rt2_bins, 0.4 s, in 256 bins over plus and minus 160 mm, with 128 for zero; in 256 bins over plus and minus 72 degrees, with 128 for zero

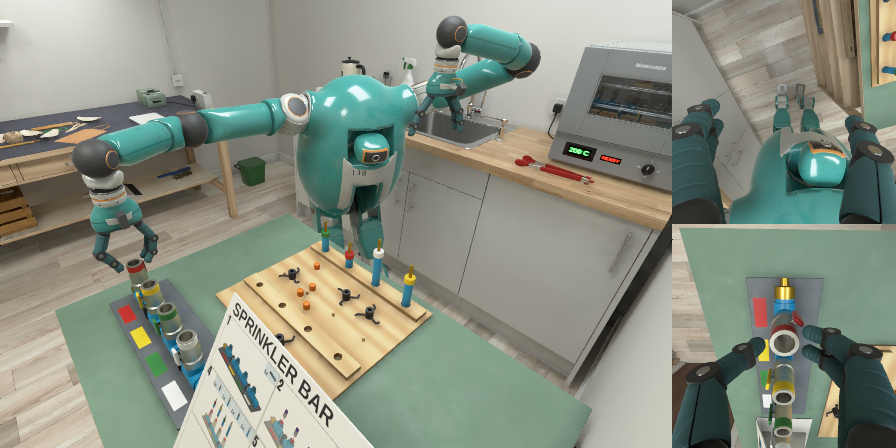R 409 -702 141, 0 0 -100, -43 90 0, 38, tips 0 -28 146, 12 27 147, -12 27 147. L 325 97 330, 0 0 -100, 0 -100 0, 126, tips 0 75 145, 12 -74 147, -12 -74 147. Base. Camera 1146 -512 635, -79 31 -53, 35 94 2

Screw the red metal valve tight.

0 128 128 127 128 128 143 178 128 128 128 128 128 128 128 128 128 128 128 128 128 128 128 0 128 128 128 128 128 128 128 128 128 128 128 128
